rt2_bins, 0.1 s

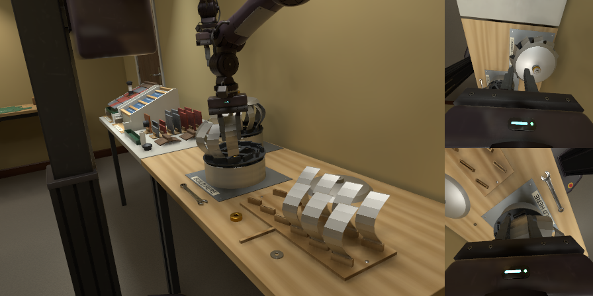R 328 -70 936, 3 -1 -100, -87 50 -3, 34. L 496 358 1132, 0 0 -100, 100 0 0, 22. Base. Camera -114 -897 1183, 42 86 -29, 88 -46 -8

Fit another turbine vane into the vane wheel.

0 128 128 127 128 128 128 204 128 128 128 128 128 128 205 128 128 128
